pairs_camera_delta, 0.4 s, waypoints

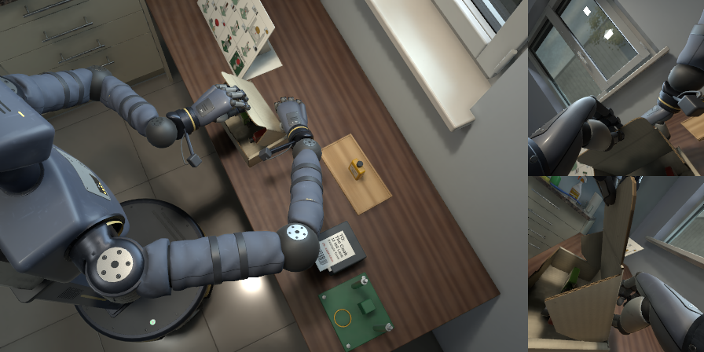R 51 -170 1309, -10 -8 99, -21 -97 -10, 19, tips 14 30 124, 21 65 125, 4 64 125, -13 65 121, -28 67 109. L -52 -174 1158, 60 -13 79, -60 58 55, 0, tips 15 -39 125, 21 -53 125, 3 -53 126, -13 -53 122, -28 -51 109. Camera 1976, 0 -32 -95

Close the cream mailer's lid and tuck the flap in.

R: position x=-1 y=+1 z=+0 rotation rx=+0.0 ry=+0.0 rz=+0.1 grip=+1 thumb thumb_x=+1 thumb_y=-1 thumb_z=+1 index index_x=+0 index_y=+0 index_z=+0 middle middle_x=+0 middle_y=+0 middle_z=+0 ring ring_x=+0 ring_y=+0 ring_z=+0 little little_x=+0 little_y=+0 little_z=+0 | L: position x=-3 y=+3 z=+5 rotation rx=+8.6 ry=+13.5 rz=-4.4 thumb thumb_x=+2 thumb_y=-17 thumb_z=-6 index index_x=-1 index_y=+6 index_z=-3 middle middle_x=+1 middle_y=+5 middle_z=-2 ring ring_x=+1 ring_y=+4 ring_z=-1 little little_x=+0 little_y=+1 little_z=+0
